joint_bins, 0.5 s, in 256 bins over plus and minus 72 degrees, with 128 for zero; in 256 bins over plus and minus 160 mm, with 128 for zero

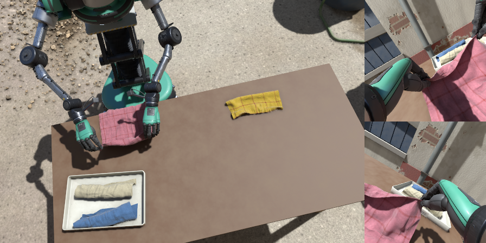R joints 74 34 -71 72 22 -25 61, 759 -123 928, 52 25 -82, 83 8 55, 0, tips 15 42 126, 22 53 126, 4 47 126, -13 47 122, -28 49 109. L joints 50 19 -36 74 16 -32 32, 739 92 891, 51 -26 -82, -83 9 -55, 0, tips 15 -38 126, 20 -52 126, 4 -51 126, -13 -46 122, -27 -49 109. Torso joints 230. Base. Camera 1298 234 2154, -42 2 -91, 20 98 -7

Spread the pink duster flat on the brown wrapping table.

113 138 136 151 104 121 145 0 128 128 128 128 128 128 128 128 128 128 128 128 128 128 128 118 130 131 137 121 131 132 0 128 128 128 128 128 128 128 128 128 128 128 128 128 128 128 128 128 128 128
